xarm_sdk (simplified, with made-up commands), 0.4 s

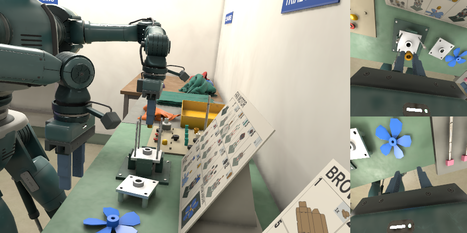R 361 -300 125, 1 1 -100, 1 -100 -1, 43. L 440 25 167, 0 0 -100, 11 -99 0, 21. Base. Camera 613 -819 421, -12 96 -27, 98 15 11
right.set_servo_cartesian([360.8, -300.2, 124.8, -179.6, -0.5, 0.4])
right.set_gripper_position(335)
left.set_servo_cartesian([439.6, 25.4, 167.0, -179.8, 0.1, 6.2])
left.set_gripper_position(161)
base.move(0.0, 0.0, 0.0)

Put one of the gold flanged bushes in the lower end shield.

right.set_servo_cartesian([360.8, -300.1, 124.9, -179.6, -0.4, 0.4])
left.set_servo_cartesian([439.2, 26.4, 124.4, -179.9, 0.1, 6.2])
left.set_gripper_position(0)
base.move(-0.2, 0.2, 0.0)
